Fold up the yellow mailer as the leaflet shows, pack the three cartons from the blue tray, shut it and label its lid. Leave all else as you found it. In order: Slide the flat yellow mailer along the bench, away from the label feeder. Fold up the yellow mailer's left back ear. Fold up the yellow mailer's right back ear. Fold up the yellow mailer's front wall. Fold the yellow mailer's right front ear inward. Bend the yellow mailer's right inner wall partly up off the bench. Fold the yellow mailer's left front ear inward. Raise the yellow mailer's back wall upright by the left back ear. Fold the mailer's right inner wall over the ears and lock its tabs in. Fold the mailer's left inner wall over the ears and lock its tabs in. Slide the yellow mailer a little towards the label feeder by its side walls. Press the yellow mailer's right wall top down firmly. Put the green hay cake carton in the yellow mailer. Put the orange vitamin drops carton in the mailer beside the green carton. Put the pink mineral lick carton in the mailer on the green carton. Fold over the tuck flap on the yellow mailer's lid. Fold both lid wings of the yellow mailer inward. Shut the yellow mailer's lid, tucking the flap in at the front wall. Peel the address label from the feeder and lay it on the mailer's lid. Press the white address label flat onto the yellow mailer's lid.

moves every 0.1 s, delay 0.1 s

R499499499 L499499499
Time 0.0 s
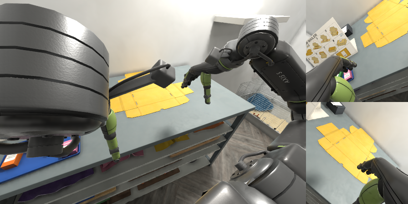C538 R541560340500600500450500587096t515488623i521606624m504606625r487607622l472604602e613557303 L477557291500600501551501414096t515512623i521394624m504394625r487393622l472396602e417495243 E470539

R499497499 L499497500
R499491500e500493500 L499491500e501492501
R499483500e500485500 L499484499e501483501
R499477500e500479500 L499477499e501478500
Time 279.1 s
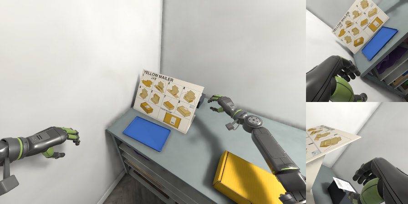C540 R591619384471566569474425561026t515527624i521567625m504568625r488568621l473570609e610608262 L422605306499597523441518421041t515481625i521425625m504424625r488424622l472422609e398616227 E487540

R484517518502500500500
R485516518502500500500
R485516518
R486515517501500501500
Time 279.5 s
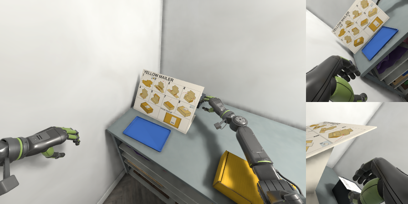C540 R584627392470564571475423559026t515527624i521567625m504568625r488568621l473570609e598615271 L422605306499597522441518421041t515481625i521425625m504424625r488424622l472422609e398616226 E487540

R491508509
R497502502501500500500
hold
hold
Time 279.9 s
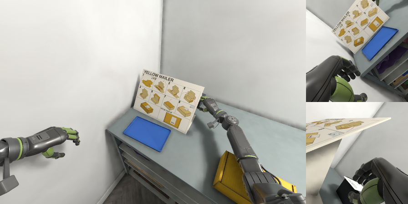C540 R581632397470563572476422558026t515527624i521567625m504568625r488568621l473570609e592616276 L423605306499597522441518421041t515481625i521425625m504424625r488424622l472422609e399616226 E487540

hold
hold
R499499499
R498499500
hold
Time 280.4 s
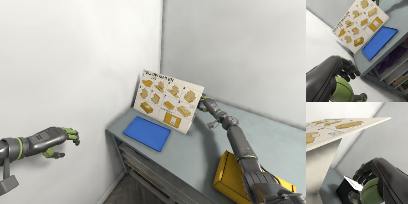C540 R581632397470563572476422558026t515527624i521567625m504568625r488568621l473570609e592617276 L422605306499597522441518421041t515481625i521425625m504424625r488424622l472422609e398616226 E487540

hold
hold
R498502509502499500500
R496506519503499501500
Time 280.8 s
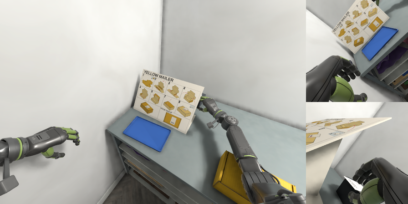C540 R580632398470563572475422558026t515527624i521567625m504568625r488568621l473570609e591617277 L422605306499597522441518421041t515481625i521425625m504424625r488424622l472422609e398616226 E487540

R494507523504500502500
R495506521504500502500
R496503518
R499499515502500500500
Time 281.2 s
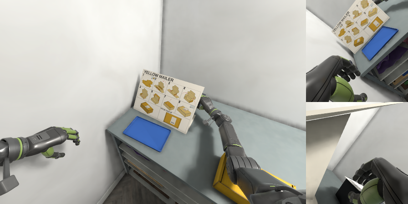C540 R578635408468558575477418553026t515527624i521567625m504568625r488568621l473570609e582614288 L423605306499597522441518421041t515481625i521425625m504424625r488424622l472422609e399616226 E487540

R500498514502500500500
R500498512
R499497507
R500498502500500500500
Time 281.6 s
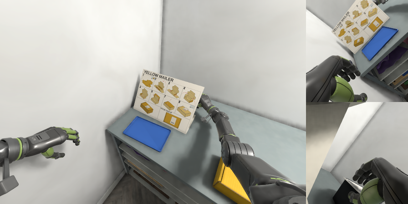C540 R578635414467556576478417552026t515527624i521567625m504568625r488568621l473570609e579606299 L423605305499597522441518421041t515481625i521425625m504424625r488424622l472422609e399616226 E487540

hold
hold
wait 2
Rt500505500i500496500m500495500r500496500l500495500
hold
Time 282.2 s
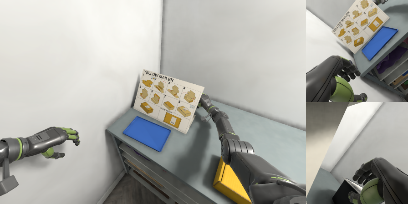C540 R578635414467556576478417552026t515527624i521567625m504568625r488568621l473570609e579605300 L423605305499597522441518421041t515481625i521425625m504424625r488424622l472422609e399616226 E487540

Rt500505500m500495500r500496500l500495500
Rt500505500i500496500m500495500r500496500l500495500
Rt500504500i500496500m500495500r500496500l500495500
Rt500504500i500496500m500495500r500496500l500495500
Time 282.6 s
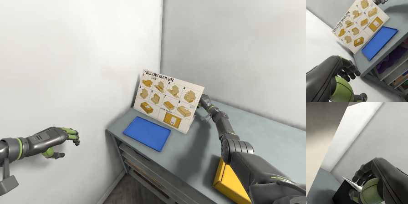C540 R578635414467556576478417552015t515532624i521563625m504562625r488563621l473564609e579605300 L423605305499597522441518421041t515481625i521425625m504424625r488424622l472422609e399616226 E487540

Rt500505500i500496500m500495500r500495500l500495500
Rt500505500i500496500m500495500r500495500l500495500
Rt500505500i500496500m500495500r500495500l500495500
Rt500505500i500496500m500495500r500495500l500495500
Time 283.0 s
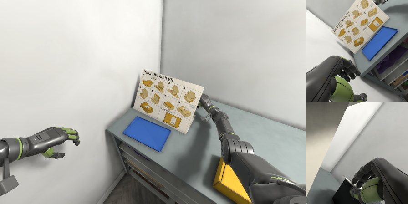C540 R578635414467556576478417552006t515537625i521558625m504556625r488558621l473558609e579605300 L423605305499597522441518421041t515481625i521425625m504424625r488424622l472422609e399616226 E487540

Rt500500499i500496500m500500499r500495500
Rt500500499i500495500
Rt500506498i500499499m500497498r500497500l500497500
Rt501512497i500497498m500496499r500499500
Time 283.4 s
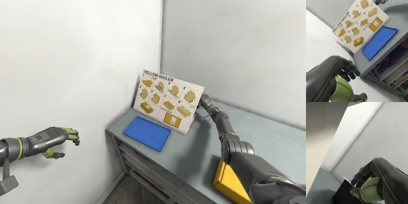C540 R578635414467556576478417551002t515537625i521554626m504554625r488553622l473553609e579605300 L423605305499597522441518421041t515481625i521425625m504424625r488424622l472422609e399616226 E487540

Rt501516495i500496497m500495499r500498499
Ri499494498
Rt501513496m501494498r500497499
hold
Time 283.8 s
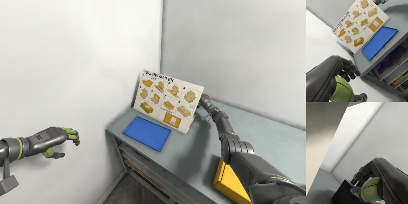C540 R578635414467556576478417551000t515541624i521555625m503554625r487552622l473550609e579605300 L422605306499597523441518421041t515481625i521425625m504424625r488424622l472422609e399616226 E487540

Rt501512496i500493497
hold
hold
R496498495
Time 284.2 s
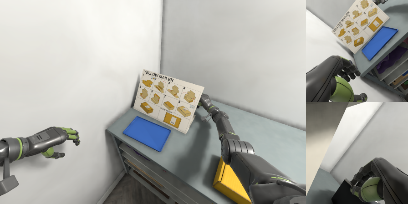C540 R578635414467556576478417551000t515541624i521555625m504554626r487552622l473550609e579605300 L422605306499597522441518421041t515481625i521425625m504424625r488424622l472422609e399616226 E487540

R493494490
R491490486
R492486485e508516477
R495482486t500509497m500495497r501498499e512511479
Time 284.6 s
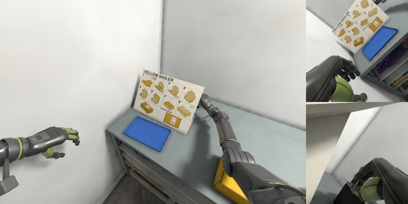C540 R575632410467556576478417552000t516543624i521555625m504553626r487550621l473550609e580611293 L423605305499597522441518421041t515481625i521425625m504424625r488424622l472422609e399616226 E487540

R498478487e515507481
R503476486
R509473484
R514473482
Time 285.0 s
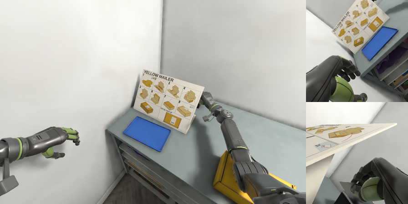C540 R576622405467556576477417552000t515543624i521555625m504552625r488549621l473550609e587615284 L423605306499597522441518421041t515481625i521425625m504424625r488424622l472422609e399616226 E487540

R517474480
R521477476
R523480472e527493473
R524482469e526493471
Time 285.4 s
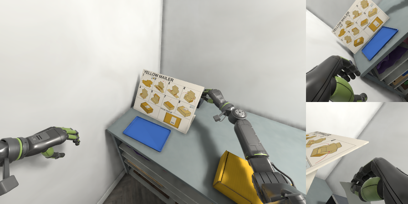C540 R584612395467556576477417551000t515543624i521555625m504552625r488549621l473550609e598613275 L422605306499597522441518421041t515481625i521425625m504424625r488424622l472422609e398616226 E487540

R525484468500500501500e522494471
R525485468e519494471
R525484469e517492471
R525484468t500508497m501494497r500501500
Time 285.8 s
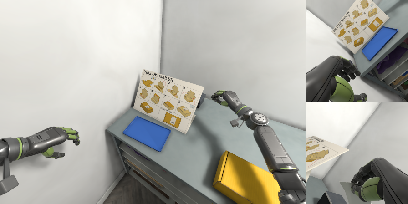C540 R594605382467556576478417551000t515543624i521555625m504552625r488549621l473550609e608610262 L422605306499597522441518421041t515481625i521425625m504424625r488424622l472422609e398616226 E487540

R522485471
R513490482500500500500
hold
hold
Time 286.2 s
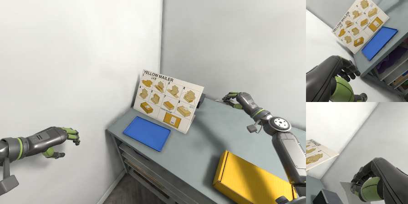C540 R602600372467556576478417551000t515542624i521555625m504552625r488550621l473550609e613607252 L422605306499597523441518421041t515481625i521425625m504424625r488424622l472422609e398616227 E487540

hold
hold
R500499499
R499499499
R497499500 B500500499
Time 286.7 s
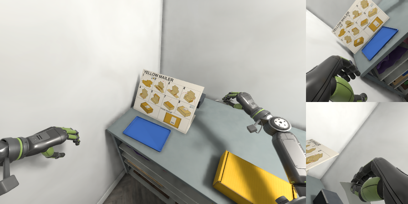C540 R602600372467556576478417551000t515542624i521555625m504552625r488550621l473550609e613607252 L422605306499597522441518421041t515481625i521425625m504424625r488424622l472422609e398616226 E487540

R495499501 B500500497
R494499503500499500500 B499499496
R492499504 B499499495
R491498504500499500500 B499498493
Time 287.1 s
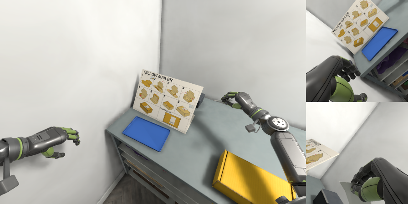C540 R601600373467556576478417551000t515542624i521555625m504552625r488550621l473550609e613607252 L422605306499597522441518421041t515481625i521425625m504424625r488424622l472422609e398616226 E487540

R489498505500498500500 B499498491
R487498507500498500500 B498498490
R485499508501498500500 B498498489
R483498508501497500500 B498498488
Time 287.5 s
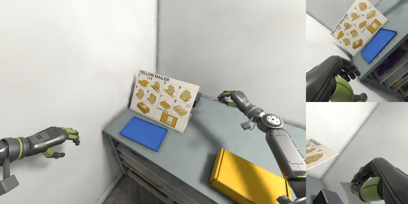C540 R595600376465556575476417551000t515542624i521555625m504552625r488550621l473550609e612607256 L422605306499597522441518421041t515481625i521425625m504424625r488424622l472422609e398616226 E487540

R482499508500497500500 B498498487
R481498509500497500500e500497511 B498497486
R479498510500497500500 B498496484
R478499510500497500500 B497497483
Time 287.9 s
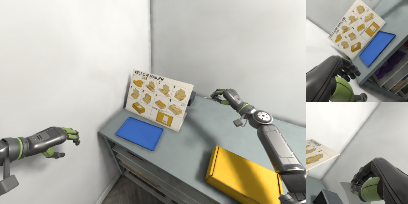C540 R589600380462556574474417550000t515542624i521555625m504552625r488550621l473550609e612607260 L422605306499597522441518421041t515481625i521425625m504424625r488424622l472422609e399616227 E487540

R476499511500496500500 B497497482
R474498510500496500500 B497496482
R472497511501496500500 B497496481
R472499511501496500500 B497496480
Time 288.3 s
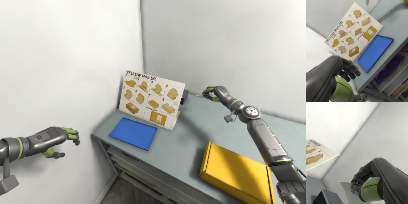C540 R579600385458556571472417548000t515542624i521555625m504552625r488550621l473550609e609607267 L422605306499597522441518421041t515481625i521425625m504424625r488424622l472422609e399616227 E487540

R471498511500496500500 B497496478
R470498511500496500500e492497518 B496496478
R469498510500495500500 B496496478
R468498509500495500500 B496495478
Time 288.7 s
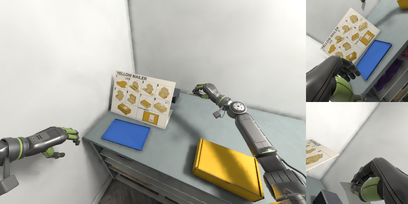C540 R564600391453556568468417546000t515542624i521555625m504552625r488550621l473550609e605607275 L422605306499597522441517421041t515481625i521425625m504424625r488424622l472422609e398616226 E487540

R467498510500495500500 B497495477
R466498510500495500500 B497495476
R466498509501496500500 B496496476
R465498508501496500500 B496496476
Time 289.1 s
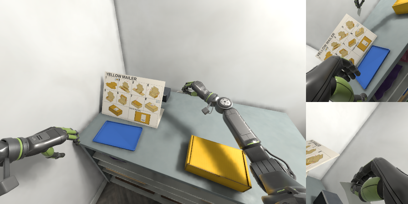C540 R549600396448556564465417544000t515542624i521555625m504552625r488550621l473550609e598607284 L422605306499597522441518421041t515481625i521425625m504424625r488424622l472422609e398616226 E487540

R465498507500495500500e483498518 B496495476
R465498507500495500500e483497518 B496495476
R466499507500495500500 B496495476
R465498506500495500500 B496495476
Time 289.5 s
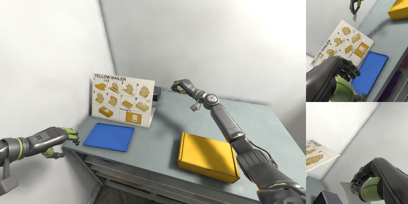C540 R534600400443556561462417541000t515542624i521555625m504552625r488550621l473550609e590607291 L423605305499597522441518421041t515481625i521425625m504424625r488424622l472422609e399616226 E487540

R465498505500495500500 B496495476
R466498504501495500500 B497496477
R466498503501496500500 B497496477
R467498503500496500500 B496496477
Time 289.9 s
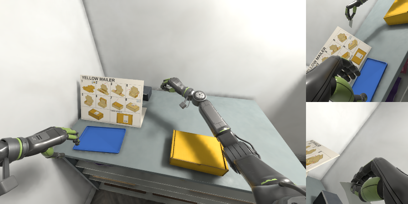C540 R518600403439556556459417538000t515542624i521555625m504552625r488550621l473550609e580606298 L423605305499597522441518421041t515481625i521425625m504424625r488424622l472422609e398616226 E487540

R468498502500496500500 B496495477
R470498501500496500500 B497496479
R471498501500496500500e481493511 B497496480
R471499501500496500500 B497496480
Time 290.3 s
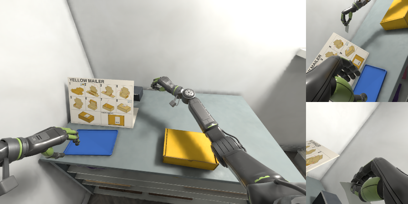C540 R504600404435556552457417535000t515542624i521555625m504552625r488550621l473550609e570605303 L423605305499597522441518421041t515481625i521425625m504424625r488424622l472422609e399616226 E487540

R472498500500496500500 B497496481
R474498499500496500500 B497497482
R476498499501497500500 B497497483
R477499499501497500500 B497497484
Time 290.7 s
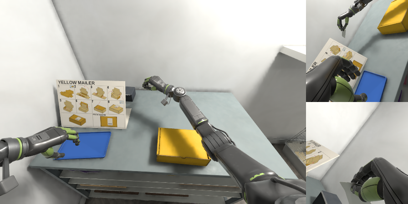C540 R491600404432556548455417532000t515542624i521555625m504552625r488550621l473550609e562602306 L423605305499597522441518421041t515481625i521425625m504424625r488424622l472422609e399616226 E487540

R478498499500497500500 B498497485
R481498498500498500500 B498497486
R483499499500498500500 B498497487
R485499499500498500500 B498498489
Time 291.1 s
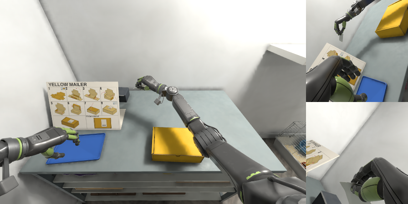C540 R482600404430556545453417530000t515542624i521555625m504552625r488550621l473550609e555600308 L423605305499597523441518421041t515481625i521425625m504424625r488424622l472422609e399616226 E487540

R486498498500498500500 B498498490
R488498497500498500500 B499498491
R490498498500498500500 B499498492
R492498499 B499499494
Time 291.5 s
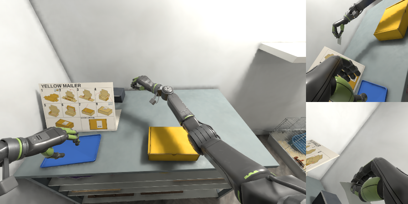C540 R474600404429556543452417529000t515542624i521555625m504552625r488550621l473550609e549598310 L423605305499597523441518421041t515481625i521425625m504424625r488424622l472422609e399616226 E487540

R494499498500499500500 B499499496
R497499498 B500499497
R499498499
R500499499
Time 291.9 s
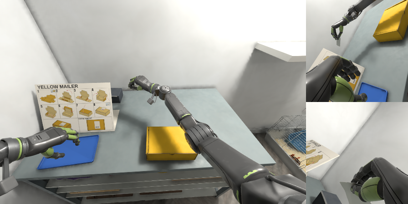C540 R471600404428556541452417528000t515542624i521555625m504552625r488550621l473550609e546596310 L423605305499597523441518421041t515481625i521425625m504424625r488424622l472422609e399616226 E487540

hold
hold
hold
hold
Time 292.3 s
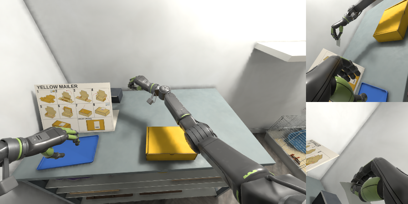C540 R470600404428556542452417528000t515542624i521555625m504552625r488550621l473550609e546596310 L423605305499597522441518421041t515481625i521425625m504424625r488424622l472422609e399616226 E487540

hold
E493512
E478537
E464561
E458571
